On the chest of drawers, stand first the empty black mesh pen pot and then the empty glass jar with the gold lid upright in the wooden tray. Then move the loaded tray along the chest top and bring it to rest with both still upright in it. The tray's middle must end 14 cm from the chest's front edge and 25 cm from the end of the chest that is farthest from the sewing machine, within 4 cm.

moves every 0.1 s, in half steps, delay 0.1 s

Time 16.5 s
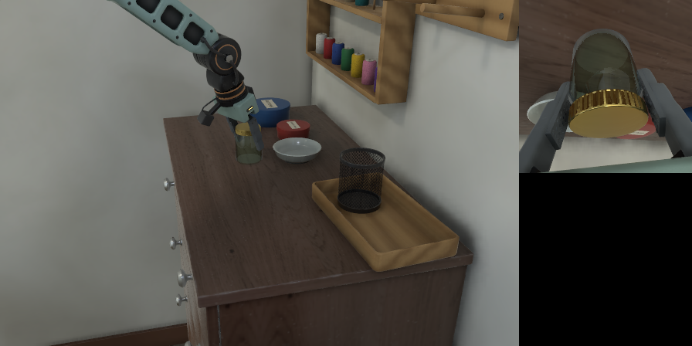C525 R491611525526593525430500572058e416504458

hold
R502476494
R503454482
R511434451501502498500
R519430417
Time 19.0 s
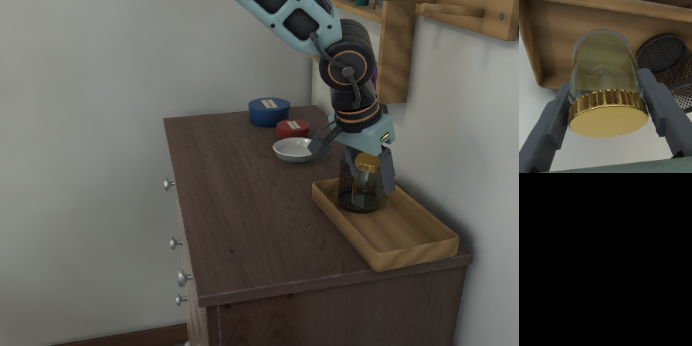C525 R544594440528593522439500579058e451485411

hold
hold
hold
R510510507
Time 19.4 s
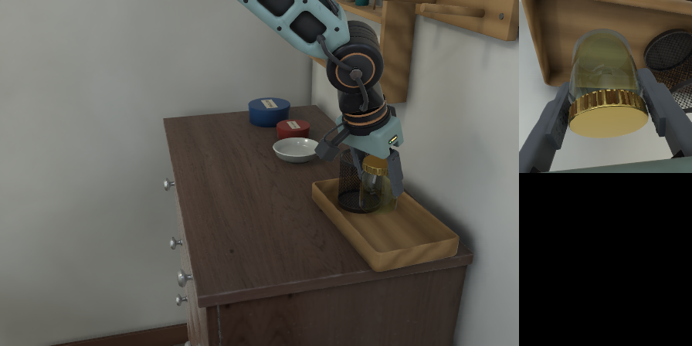C525 R545595439529593522439500579058e452485410

R516522515499500502500
R526542522
R529556524
R527560520498500499500
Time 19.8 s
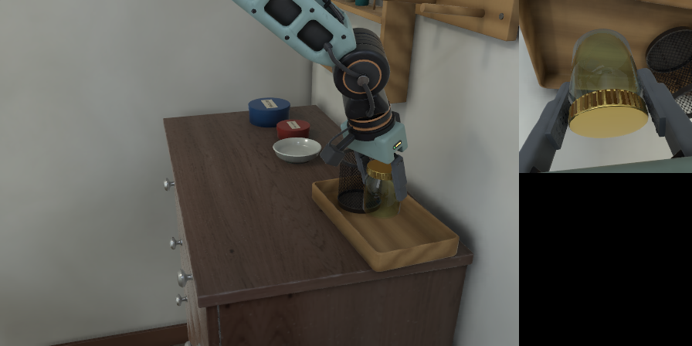C525 R549600442528594522439500579058e454492412

R522558517
R518548513
R511536508
R506522505
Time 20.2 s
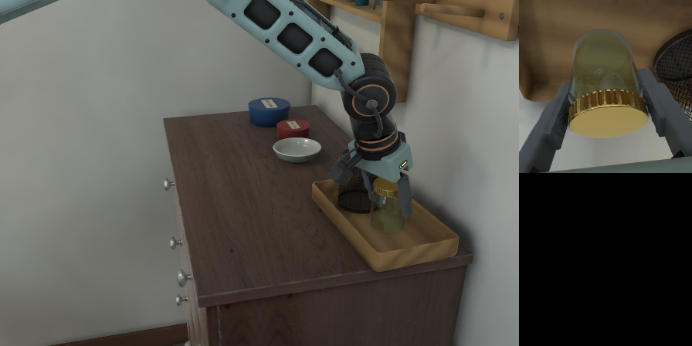C525 R552609444528594521439500579058e457501414

hold
hold
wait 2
R498500499500500500522
hold
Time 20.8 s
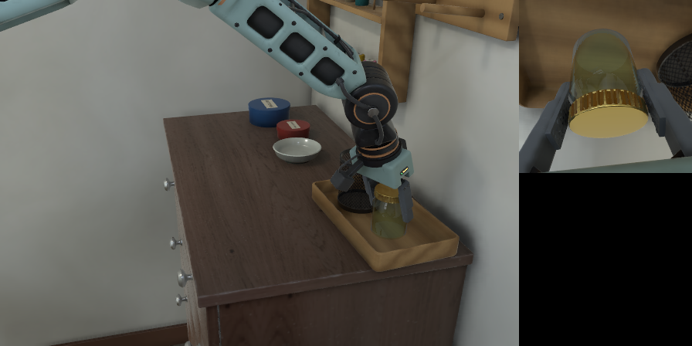C525 R552610445528593521439500579058e458502414

hold
hold
R500498500
hold
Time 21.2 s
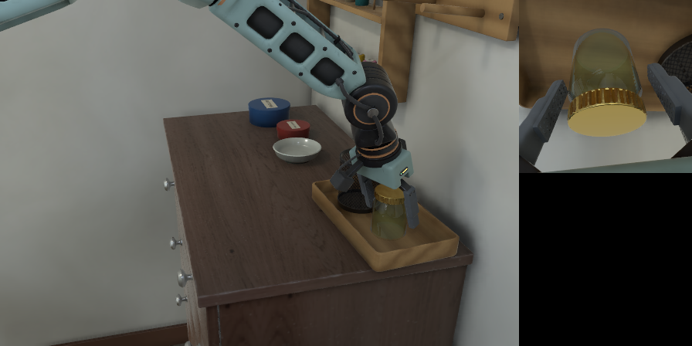C525 R552610445528593521439500579080e458502414

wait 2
R486488489
R472474474500502500500
R458454449500508500500
R454444424500518500460
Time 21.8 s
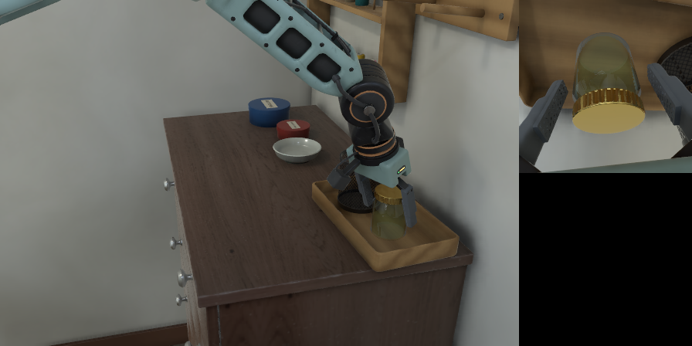C525 R549607442529593521440501580080e456496413

R465446409502530501460
R483456402502540501460e474442488
R497466410502542501500
R504474421500538500470
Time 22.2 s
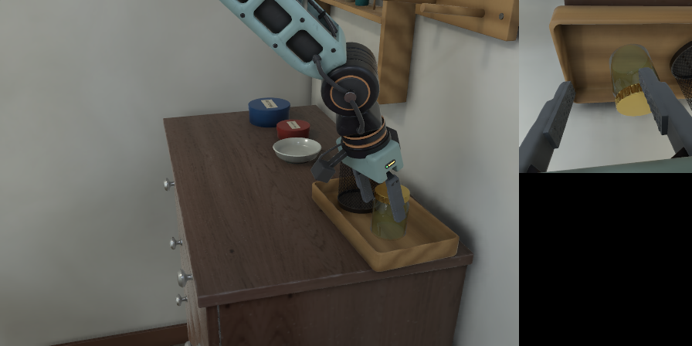C525 R545599427532593516456500590040e452485410

R504480441500528500500
R503486455500520500500
R502492474500512500500
hold
